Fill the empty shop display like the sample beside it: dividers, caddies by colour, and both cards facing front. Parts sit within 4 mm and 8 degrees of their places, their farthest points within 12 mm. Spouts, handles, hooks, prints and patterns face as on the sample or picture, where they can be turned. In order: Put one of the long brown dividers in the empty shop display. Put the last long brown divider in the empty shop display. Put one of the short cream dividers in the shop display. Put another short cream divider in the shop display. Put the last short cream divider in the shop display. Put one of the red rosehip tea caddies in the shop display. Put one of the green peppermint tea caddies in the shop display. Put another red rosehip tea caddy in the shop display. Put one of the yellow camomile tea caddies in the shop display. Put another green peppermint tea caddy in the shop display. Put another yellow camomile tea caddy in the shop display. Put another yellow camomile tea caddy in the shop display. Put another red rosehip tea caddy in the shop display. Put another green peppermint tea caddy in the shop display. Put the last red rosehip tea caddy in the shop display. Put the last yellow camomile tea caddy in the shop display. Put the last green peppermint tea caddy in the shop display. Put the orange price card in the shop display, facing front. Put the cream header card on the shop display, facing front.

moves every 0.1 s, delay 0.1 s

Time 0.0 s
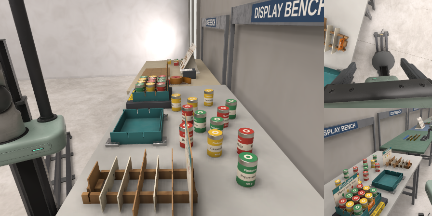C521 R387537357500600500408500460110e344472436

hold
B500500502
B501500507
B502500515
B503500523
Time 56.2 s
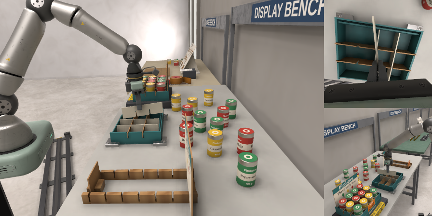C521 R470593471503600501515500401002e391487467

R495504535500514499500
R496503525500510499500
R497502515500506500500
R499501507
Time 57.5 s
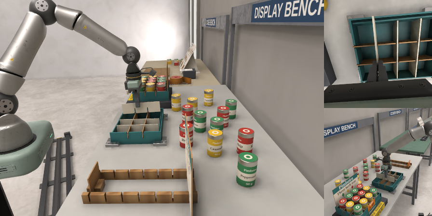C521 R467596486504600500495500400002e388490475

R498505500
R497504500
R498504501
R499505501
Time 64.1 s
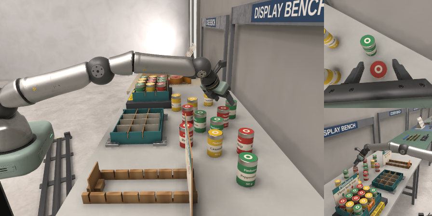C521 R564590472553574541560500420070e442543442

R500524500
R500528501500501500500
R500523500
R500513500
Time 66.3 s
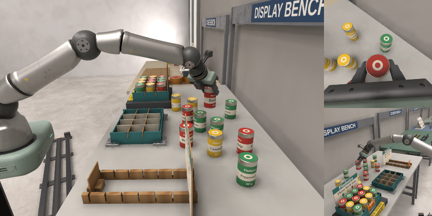C521 R547578477544574551576500435051e433519441

R456494514500483501500
R454500515500482500500
R453503515500481500500
R453505515500481501500
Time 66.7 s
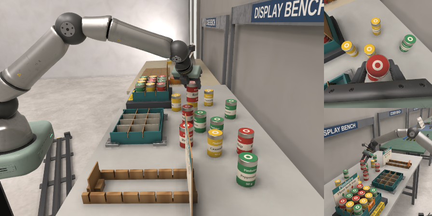C521 R528574483530574560590500456051e424506438

R454507515500481501500e487486499
R454509514500482500500
R454511514500482500500
R454513513500482501500
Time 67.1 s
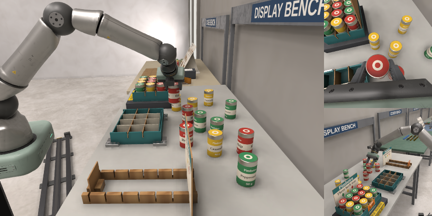C521 R507577489512574566599499483051e418499436

R459513512500484501500
R465510510500486500500
R476508507499490500500
R486505504500494501500
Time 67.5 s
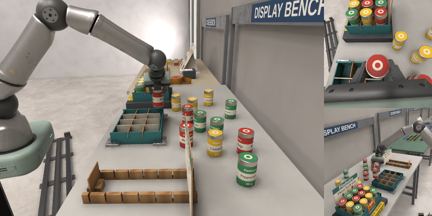C521 R489582494495574567600499507051e414495435

R494502502
hold
hold
R501504500
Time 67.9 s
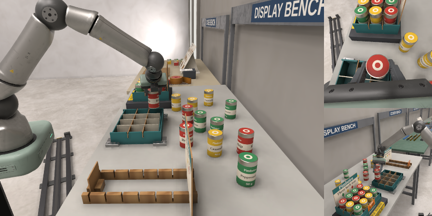C521 R485584495491574567599500513051e414495436

R501509500499500499500
R501515500
R500520500
R500524500
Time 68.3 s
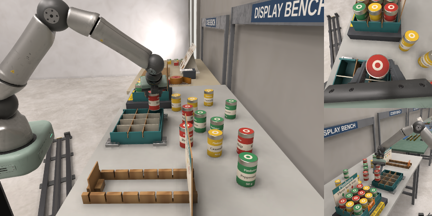C521 R485587495492575566599500513051e415496436

R500524500
R500522500
R501518499
R500512499e504505503
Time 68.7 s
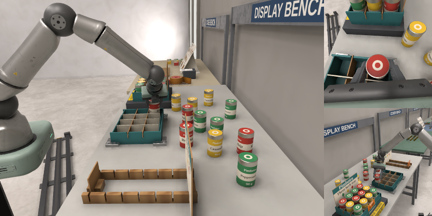C521 R485598495492575566599500513051e420501435

R500506500
hold
R500501500
hold
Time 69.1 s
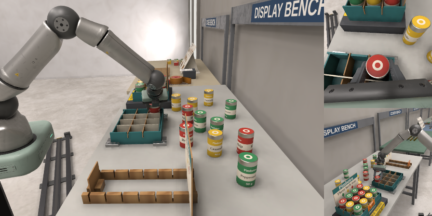C521 R485601495492575566599499513051e421502436

hold
R500500500500500500510
R500500500500500500508
hold
R500496500
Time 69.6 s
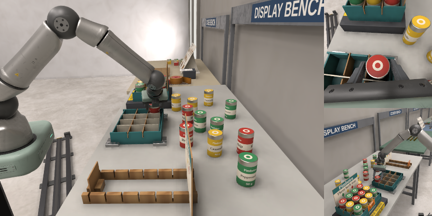C521 R485602495492575566599499513060e421502436

R500489500
R500477500
R501468500499500500500
R504464499497498500500
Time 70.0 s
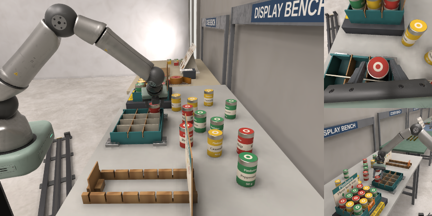C521 R485596495492575566599499513059e419500436

R510466498493494500500
R519477497487489498500
R527489496483485496511
R533501495479481494500
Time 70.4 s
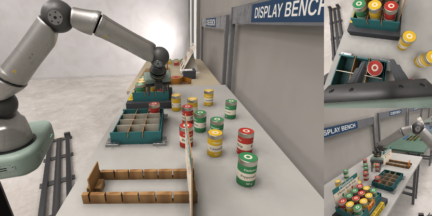C521 R490582494488582556598499522059e417498440

R537506493477480492500
R540508494478479490500
R541508493479479488500
R542508493479479486500
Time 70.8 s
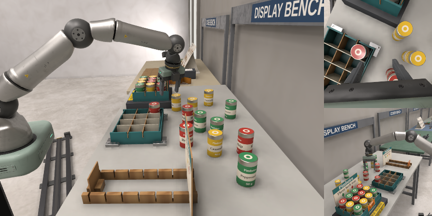C521 R506583492487596523587499550070e427514453

R542506494480479485500
R542506495482479483500
R543506495483479481500
R545504496485479480500
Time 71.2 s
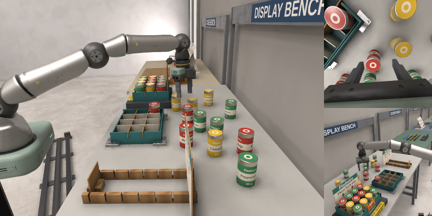C521 R524586490508599493567500575070e434534463

R548504498486478479500
R548503499488478477500
R547502499490478476500
R546502500492478476500
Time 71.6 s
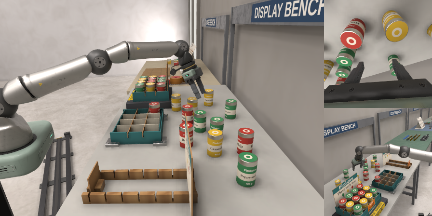C521 R544588489543588482539500592070e434538467

R546502501494478476500
R545501502496479475500
R543501502498479475500
R539501503500480477500
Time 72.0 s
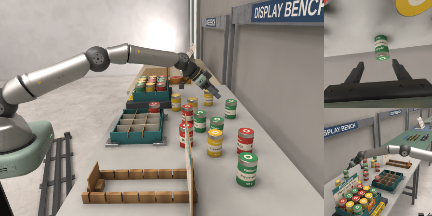C521 R564588490576565494508500600070e434537466

R532501502501483480500
R523501502501488486500
R514500500502493491500
R507500499501496495500
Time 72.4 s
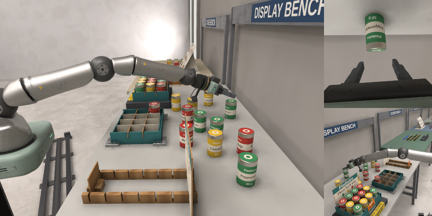C521 R578588493590542515484501599070e439547460

R502500499
hold
hold
R500508501501500500500
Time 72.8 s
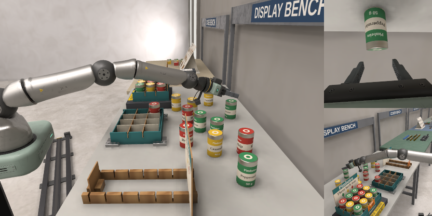C521 R579588492591537518480501598070e440549458

R500516501
R500525501
R500528500
R500523500
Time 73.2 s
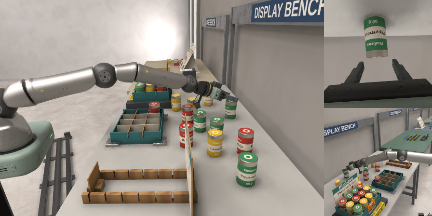C521 R579594493591537519480500598070e441552459

R500514500
hold
hold
hold
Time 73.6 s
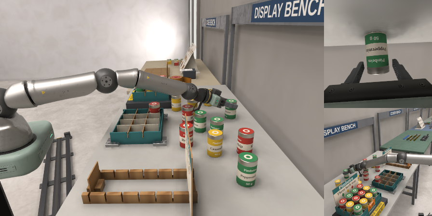C521 R579601493591537518480500598070e441557460

R500500500500501500472
hold
R500500501500500500500
R500500500
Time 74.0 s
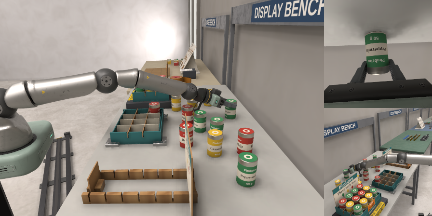C521 R579601493591537518481500598051e441557461

hold
hold
R500495500
R499489500
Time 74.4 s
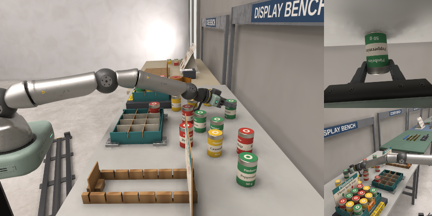C521 R579601493591537518481500598051e441557461

R492480498
R484474496500501500500
R473470493500503500500
R463472490500504501500e469442529
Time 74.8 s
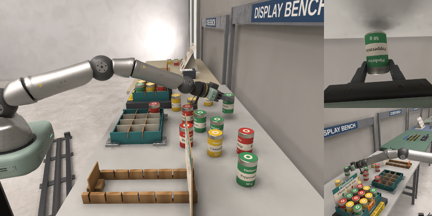C521 R574592491591537517482499598051e438545464

R456473486500505500500e464445528
R453475485500506500500
R452477485499506500500
R451479485499506500500
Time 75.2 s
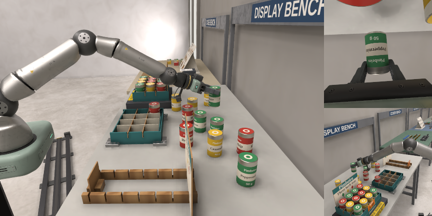C521 R555580485592537511489499599051e422521475

R451485485500506501500
R450490486500505501500
R448496486500505500500e462478516
R448501486499506500500e463483517
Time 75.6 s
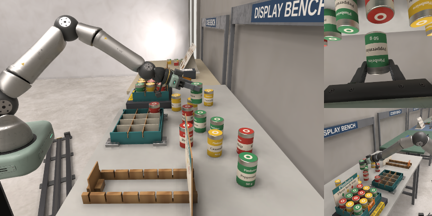C521 R533574477593537503497499600051e403507483

R448505485499506500500e463488518
R448507486500506500500
R448510486500506500500
R449512486499505500500
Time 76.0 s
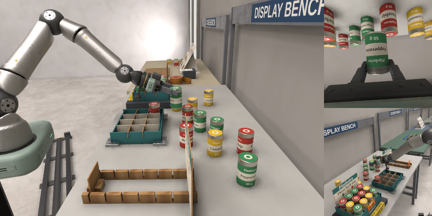C521 R510576470593537495506499600051e387500490

R452513487499505500500
R457512488499505500500e475499510
R468510491499504500500e482499506
R479507494500502501500e488501505
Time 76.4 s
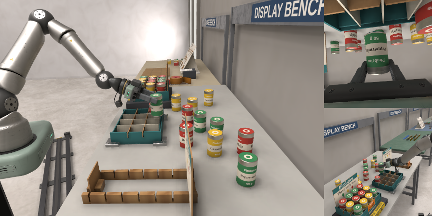C521 R490581463592537488513500599051e374499495

R490504498e494502504
R497501500e498501502
Re500501501
hold
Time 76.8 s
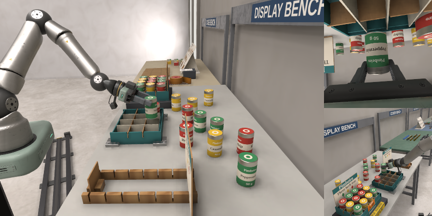C521 R486582462592538487514500599051e370499496

hold
R501504500
R501509500
R501515501
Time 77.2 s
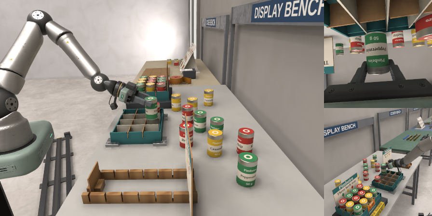C521 R486583462592538487514500599051e371500497

R500520500e511515510
R500523500e513518511
R499524500e512518511
R500522500e512517509
